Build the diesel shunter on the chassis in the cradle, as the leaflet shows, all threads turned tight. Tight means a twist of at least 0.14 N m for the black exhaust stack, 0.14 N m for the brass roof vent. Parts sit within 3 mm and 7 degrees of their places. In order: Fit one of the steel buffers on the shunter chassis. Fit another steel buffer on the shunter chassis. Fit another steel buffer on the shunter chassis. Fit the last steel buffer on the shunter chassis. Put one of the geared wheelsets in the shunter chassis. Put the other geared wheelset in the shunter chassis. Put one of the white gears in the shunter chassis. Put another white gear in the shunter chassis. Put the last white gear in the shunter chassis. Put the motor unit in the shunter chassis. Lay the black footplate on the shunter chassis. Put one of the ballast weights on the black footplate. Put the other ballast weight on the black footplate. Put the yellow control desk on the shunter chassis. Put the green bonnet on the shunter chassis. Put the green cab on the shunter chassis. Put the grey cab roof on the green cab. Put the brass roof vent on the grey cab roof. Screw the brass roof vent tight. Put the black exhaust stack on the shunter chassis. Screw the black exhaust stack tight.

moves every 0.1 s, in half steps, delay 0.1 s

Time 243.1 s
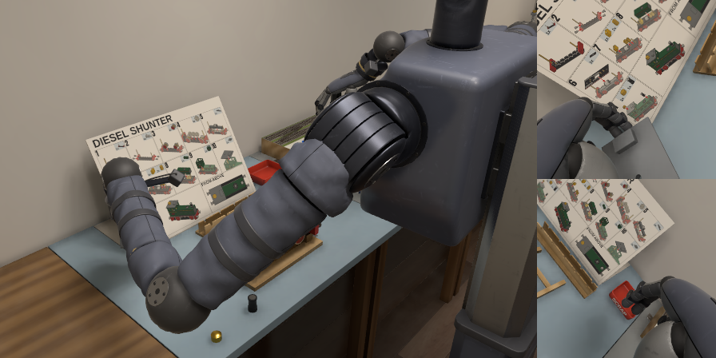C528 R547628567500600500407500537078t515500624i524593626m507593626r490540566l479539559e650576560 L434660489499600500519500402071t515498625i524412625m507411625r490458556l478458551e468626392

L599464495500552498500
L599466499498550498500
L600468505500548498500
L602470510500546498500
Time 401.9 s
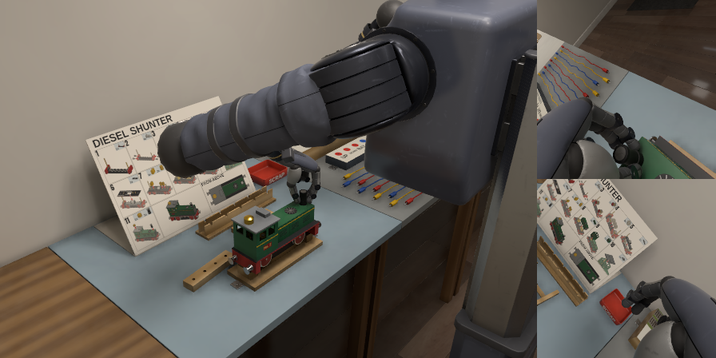C528 R547610567500600500407500537078t515500624i524593626m507593626r490540566l479539559e650558560 L522660523500600500408500460010t515466624i524440625m506442625r490460563l479461557e467592447

L502500500500532498500
L502500500500550500500i497512496r500500497l500500498
L502500500500562500500r500499497l500500498
L502500500500558500500
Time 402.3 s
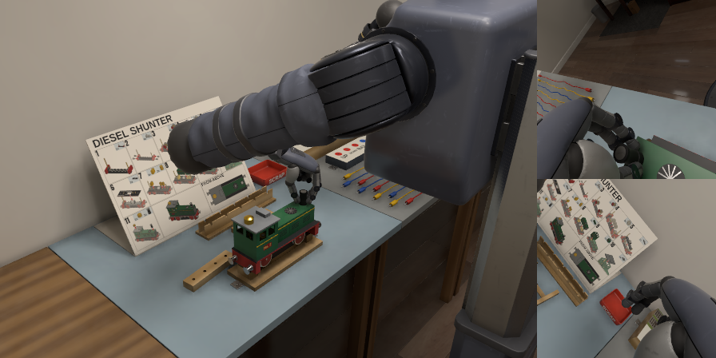C528 R546610567500600500407500537078t515500624i524593626m507593626r490540566l479539559e650558560 L522660523501600500400501494009t517466624i524440626m505443625r490460559l479460554e472592453

L502500500500546500500
L500500500500540500500t498480492m500508496r500499498l500499498
L500502498500538500500
L500502498500538500500e526486533
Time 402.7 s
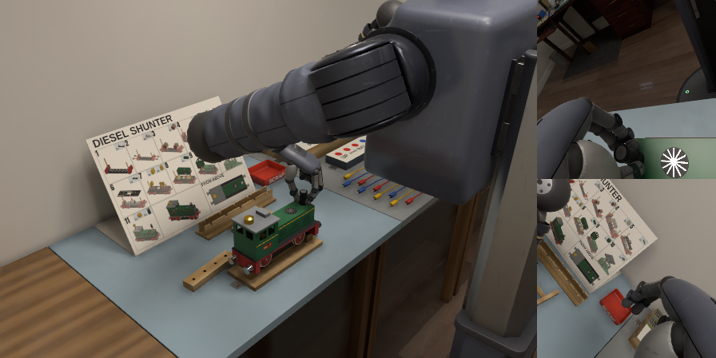C528 R546610567500600500407500537078t515500624i524593626m507593626r490540566l479539559e650558560 L522660523501600500404501527009t518466624i523440626m505443625r490458557l478459552e479591461

L500502500500540502500r499499499l500499499
L500502500500540502500
L500502500500538500500t496480493
L498502500500532500500
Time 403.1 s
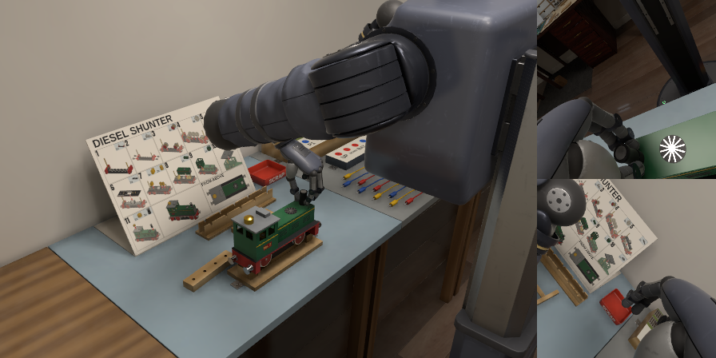C528 R547610567500600500407500537078t515500624i524593626m507593626r490540566l479539559e650558560 L522660523501600500416501554009t518465624i523440626m505444625r490458556l478458551e486589468

L498502500500522502500
L498502500500512502500
Lt494481493
hold
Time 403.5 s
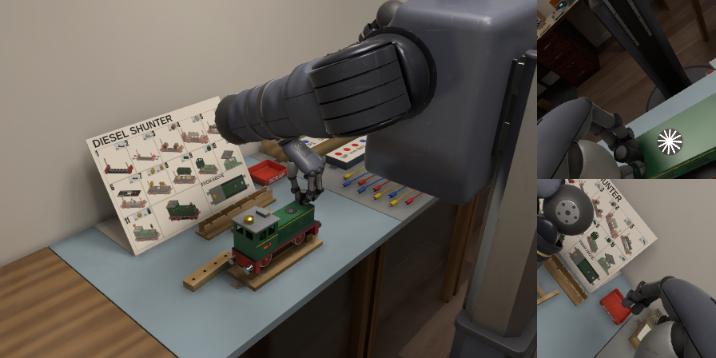C528 R547610567500600500407500537078t515500624i524593626m507593626r490540566l479539559e650558560 L522660523500600499422501563009t518465624i523439626m505443625r490458556l478458551e488588470

hold
L498504498500494500500t497490497i499507498m500504499
L496504498500486500500t501500500i500500501m500501500
L496498498500468500500t500501500i500498500m500498500
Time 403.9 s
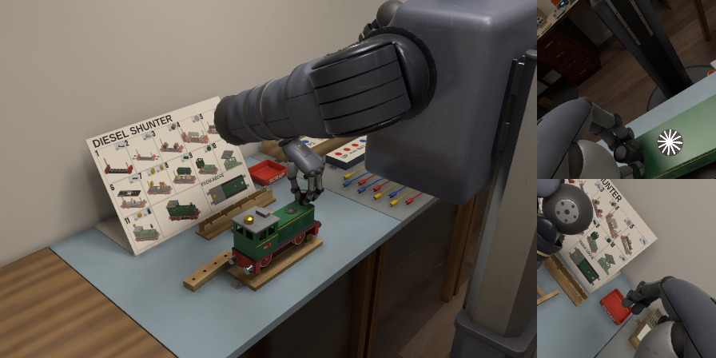C528 R547610567500600500407500537078t515500624i524593626m507593626r490540566l479539559e650558560 L522660523500600500419501559010t518466624i523439626m505443625r490458556l478458551e487589469

L498494498500448500500t500502500i500497500m500497500
L498494496500428498500t500503499i500496499m500496499
L500494496500416498500t500507499i500494499m500492499r500501502l500501501
L500502498500424500500t499506500m501493500r500501504l501503503
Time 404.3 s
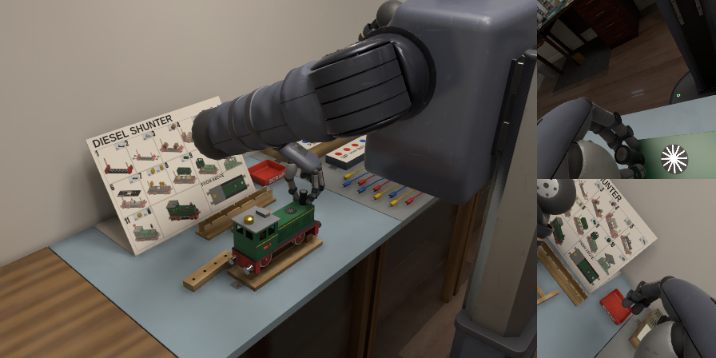C528 R546610567500600500407500537078t515500624i524593626m507593626r490540566l479539559e650558560 L522659523501600500401501514019t518470624i523434626m505438625r490458556l478459551e476592457

L502508500500442500500t498504501i500498500l501502505
L502506500500462500500r500501506
L500502500500478500500t498495500i500504500m501503500r500501507l500500506e486498484
Lt499493500i500506500m500504500
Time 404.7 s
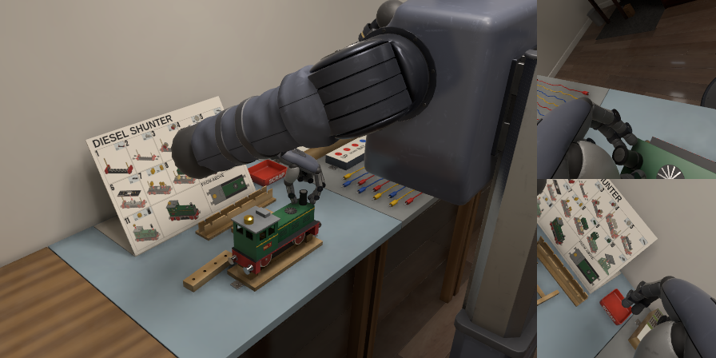C528 R547610567500600500407500537078t515500624i524593626m507593626r490540566l479539559e650558560 L522660523500600499402500482025t516473625i523433626m506434625r490460564l478461557e471594450

Lm500505500
L500500500502500500500t500495500i500505500m500505500
Lt500499500i500506500m500505500
L500500500i500506500m500502500
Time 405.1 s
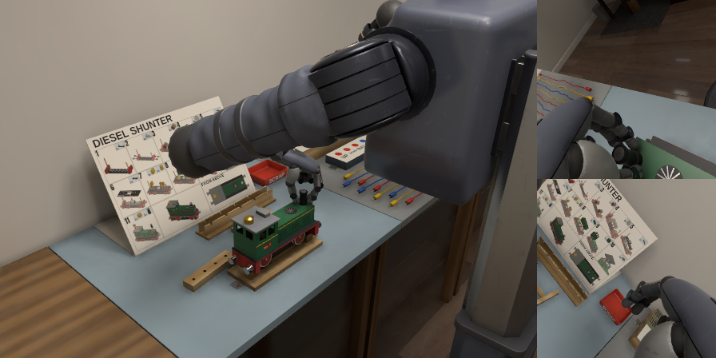C528 R547610567500600500407500537078t515500624i524593626m507593626r490540566l479539559e650558560 L522660523500600500402500481014t515468625i524440626m506439626r490460566l478461560e471594450

Lm500499500
Lt501485496i499505498m500506498r500500498l501500499
Lt502476491i498509496m499510495r500500497l501500497
Lt501482494i499506497m500507497
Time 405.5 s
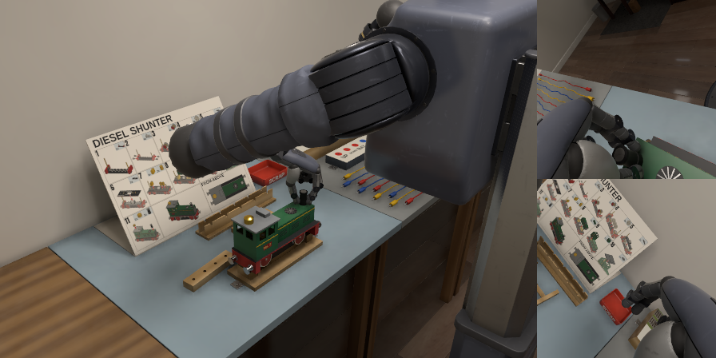C528 R547610567500600500407500537078t515500624i524593626m507593626r490540566l479539559e650558560 L522660523500600500402500481011t516467625i524441626m506440625r490460565l479461559e471594450

Lt501481493i498509496m500508496r500500497l501500497
Lt501479492i498511496m500510496r500500497l501499497
Lt502478491i498512495m499511495
Lr500500497l500500498
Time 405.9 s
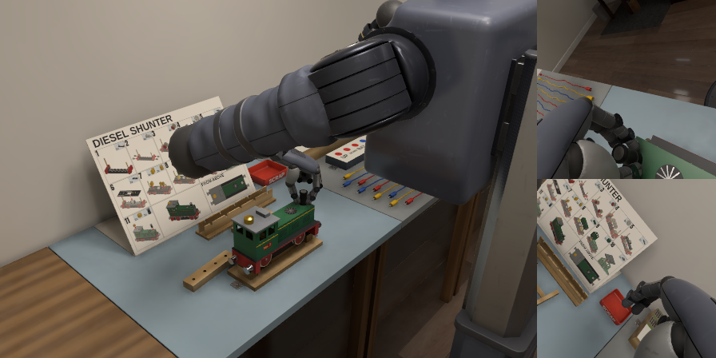C528 R546610567500600500407500537078t515500624i524593626m507593626r490540566l479539559e650558560 L522661523500600500402500481010t516466624i524442625m506440625r490460561l479460555e471594450

Ll500500498
Li497511496r500499497l500500498
L502498500500502500500
Lt501478492m500509496r500499498l500499498
L500498500500504500500t501476491i497512496m500510496r500499498
